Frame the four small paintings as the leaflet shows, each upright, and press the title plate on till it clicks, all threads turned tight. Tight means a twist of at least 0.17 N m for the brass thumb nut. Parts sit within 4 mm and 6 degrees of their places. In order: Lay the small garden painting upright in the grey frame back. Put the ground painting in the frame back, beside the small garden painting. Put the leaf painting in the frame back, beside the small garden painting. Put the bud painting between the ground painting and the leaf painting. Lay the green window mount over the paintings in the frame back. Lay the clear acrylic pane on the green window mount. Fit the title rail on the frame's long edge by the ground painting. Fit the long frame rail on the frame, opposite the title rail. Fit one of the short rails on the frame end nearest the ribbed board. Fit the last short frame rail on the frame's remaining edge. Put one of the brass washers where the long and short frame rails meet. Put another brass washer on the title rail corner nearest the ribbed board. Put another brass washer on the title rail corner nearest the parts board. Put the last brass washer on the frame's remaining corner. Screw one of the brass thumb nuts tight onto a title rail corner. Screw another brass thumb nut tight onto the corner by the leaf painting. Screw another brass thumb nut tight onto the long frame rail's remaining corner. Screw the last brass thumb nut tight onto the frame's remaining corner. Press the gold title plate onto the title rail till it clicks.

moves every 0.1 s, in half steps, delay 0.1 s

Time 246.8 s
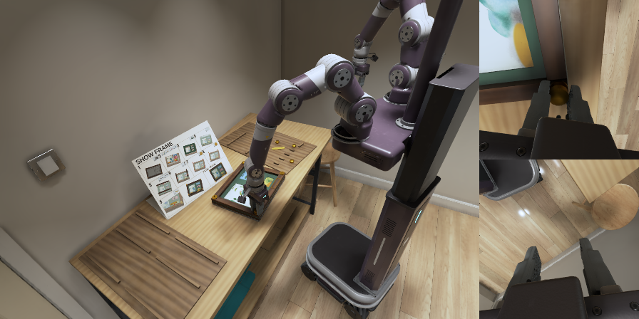C537 R637638567500600500452500588050e652525528 L499702427500600500561500421024e526580433

L502496500
L502494500
L502492500500500500500
hold
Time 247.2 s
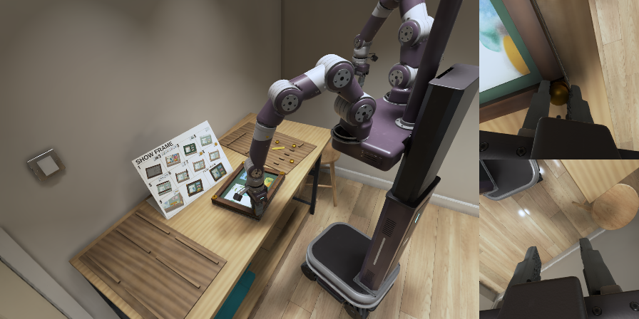C537 R636638567500600500452500588050e652525528 L499702427500600500546500411024e526580433

hold
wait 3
Re498500500 L502496500500500500510e507502503
L502498500500496500509
L502498502500476500500
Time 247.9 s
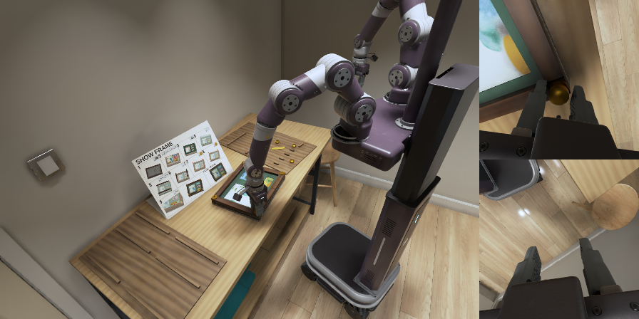C537 R636638567500600500452500588050e652525528 L499702427500600500547500412034e527580433

L504500501500450500500
L502500500500420500500
L502500500500398500500
L502498500500388500500
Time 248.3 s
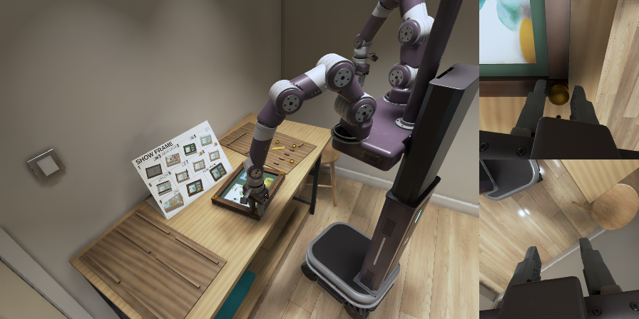C537 R636638567500600500452500588050e652525528 L499702427500600500582500443033e527581434

L502498500500386502500
L502498500500386502500
L502498500500386500500
L502498500502386500500
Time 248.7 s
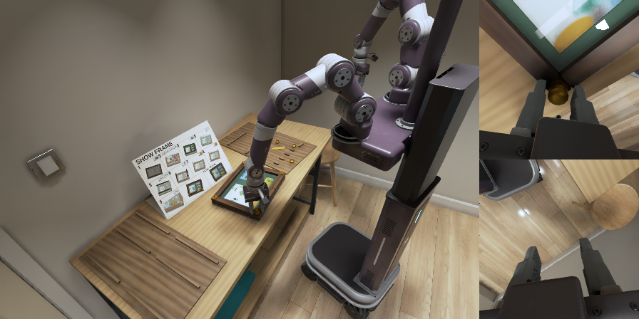C537 R637638567500600500452500588050e652525528 L499702427500600500596500526033e527580434

L502498500502386500500
L502498500500386500500
L502498500500386500500
L502498500500386500500
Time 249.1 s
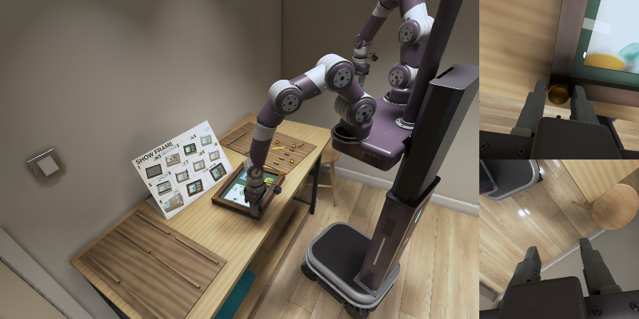C537 R636638567500600500452500588050e652525528 L499702427500600500541500591033e527580434

L502498502500386500500
L502498502502386502500
L502498500502386502500
L502498500500386500500e504502499
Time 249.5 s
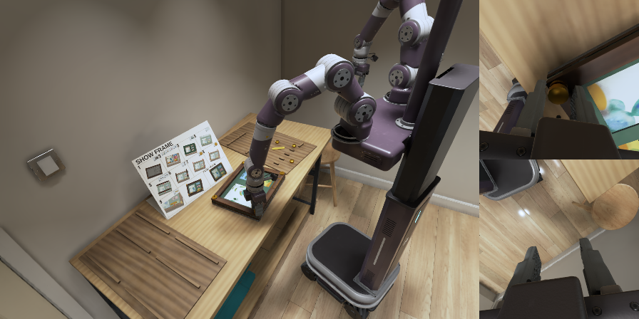C537 R636638567500600500452500588050e652525528 L499702427500600500466500594033e526580434

L502498500500386500500
L502498500500388502500
L502498500500388502500
L502498500502386500500
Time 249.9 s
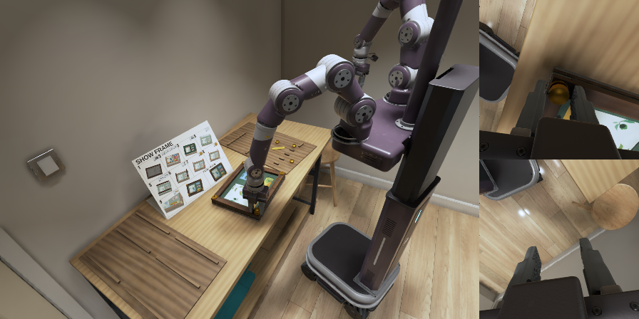C537 R637638567500600500452500588050e652526527 L499702427500600500403500524033e527581434

L502498500502386500500
L502498500500386500500
L502498502500386500500
L502498502500386502500
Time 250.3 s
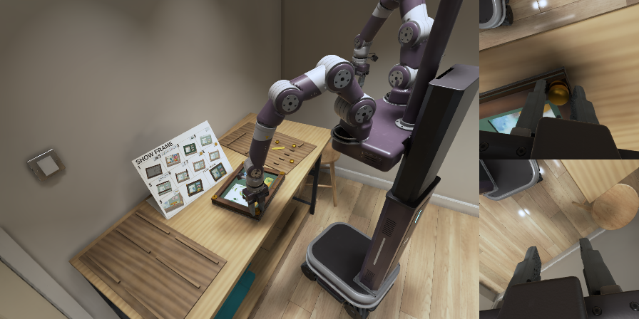C537 R636638567500600500452500588050e652526528 L499702427501600500420500440033e527580433

L502498500500390502500
L502498500500406500500
L500498500500428500500
L500498500500460502500
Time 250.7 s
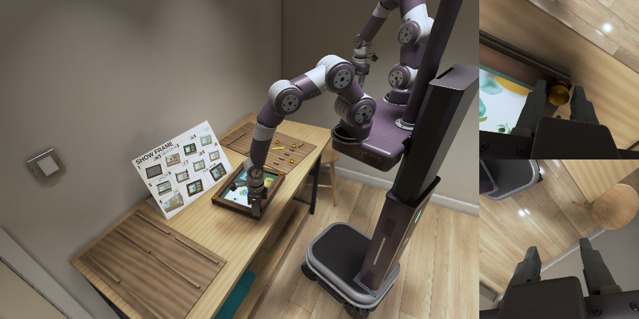C537 R637638567500600500452500588050e652526528 L499702427501600500484500401033e526580433

hold
L502498500500498500500
hold
hold
L502498500500502500482
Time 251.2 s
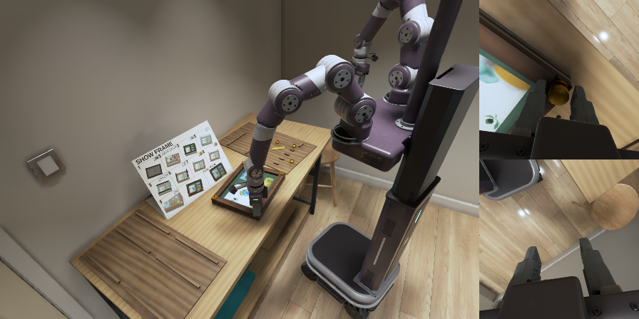C537 R637638567500600500452500588050e652526528 L499702427500600500496500400033e526580433

hold
hold
hold
L502498502500504500500
L502498502500524500500
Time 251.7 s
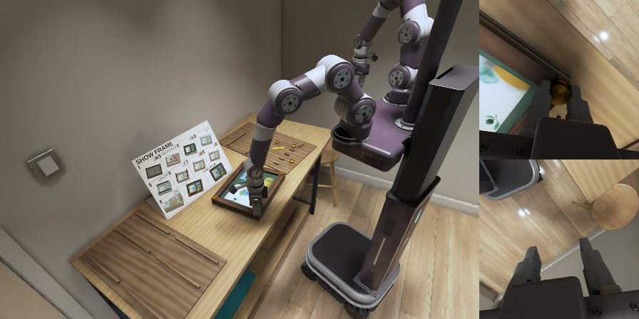C537 R636638567500600500452500588050e652526528 L499702427500600500495500400024e526580433

L502498502500550500500
Re500498500 L502498500500580500500e506502501
L502498500498602500500
L502498502498612500500
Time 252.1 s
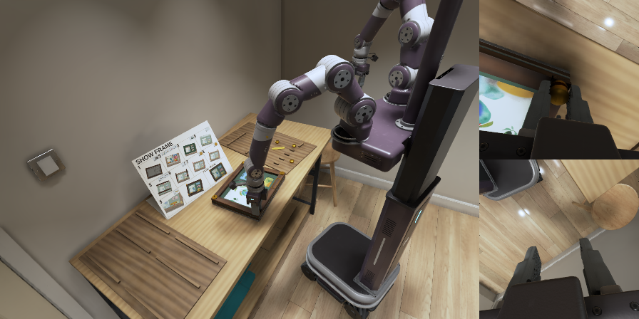C537 R636638567500600500452500588050e652526528 L499702427500600500459500409024e527581433

L502498502500614500500
L502498502500614500500
L502498502500614500500
L502498502500614500500
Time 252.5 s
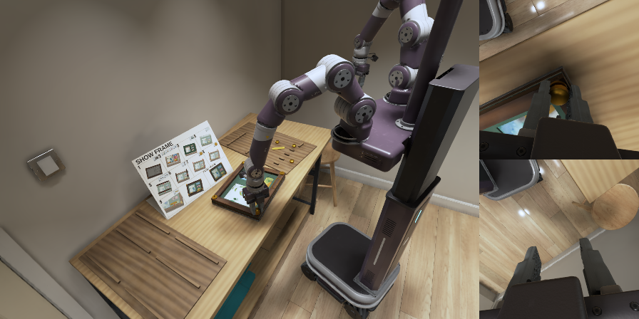C537 R636638567500600500452500588050e652526528 L499702427500600500404500472024e527581434

L502498502500614500500
L502498502498614500500
L502498502498614500500
L502498502500614498500
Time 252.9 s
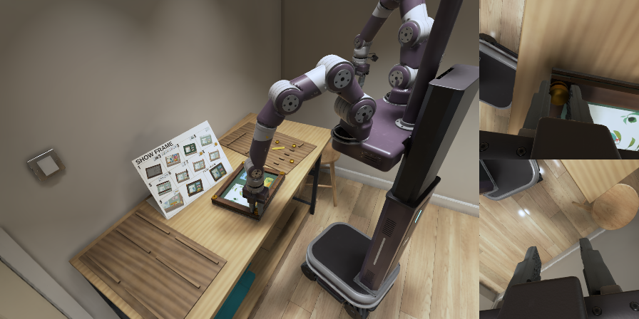C537 R636638567500600500452500588050e652526528 L499702427500600500412500547024e527581433

L502498502500614498500
L502498502498614500500
Re500498500 L502498502498614500500e507502503
L504498501498614500500
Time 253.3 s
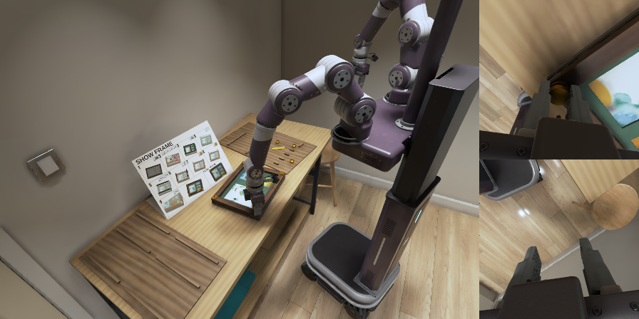C537 R636638567500600500452500588050e652526528 L499702427500600500480500598024e526580433

L504498501498614500500
L504498501498614500500
L502498500498614500500
L502498500498614500500
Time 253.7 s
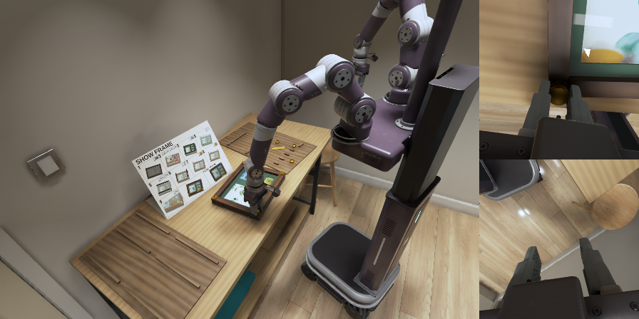C537 R636638567500600500452500588050e652526528 L499702427500600500563500578024e527581433

L502498500498614500500
L502498500498614500500
L502498500500614500500
L502498500500614500500
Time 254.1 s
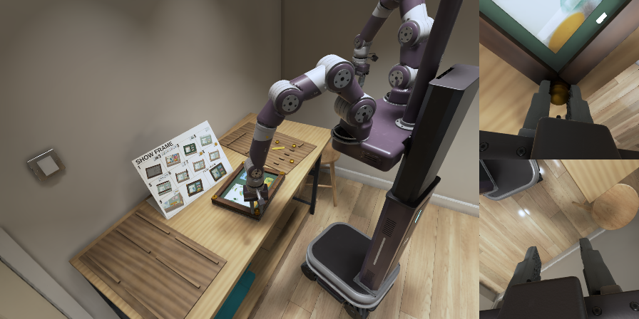C537 R637638567500600500452500588050e652526528 L499702427500600500600500490024e527581433

L502498500498610500500
L502498500498594500500
L502498500500572500500
L502498500500540500500
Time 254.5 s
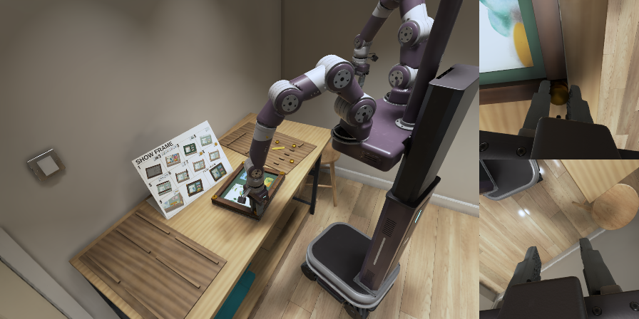C537 R637638567500600500452500588050e652526528 L499702427500600500562500421024e526581433

L502498500500514500500
hold
hold
L502498500500498500510
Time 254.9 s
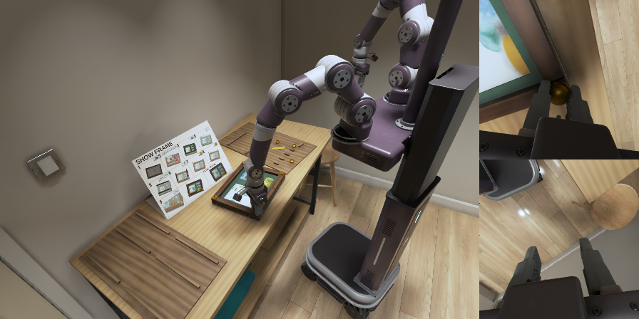C537 R637638567500600500452500588050e652525528 L499702427500600500546500411024e526581433

hold
hold
hold
L502498502500496500500
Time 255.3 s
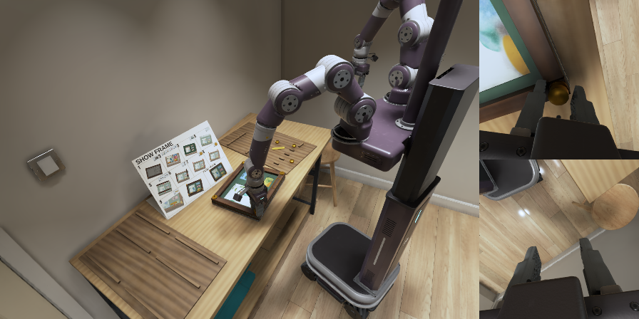C537 R637638567500600500452500588050e652526528 L499702427500600500547500412034e526581433

L502498502500476500500
L502498500500450500500
Re500498500 L502498500500420500500e506502501
L502498500500398500500
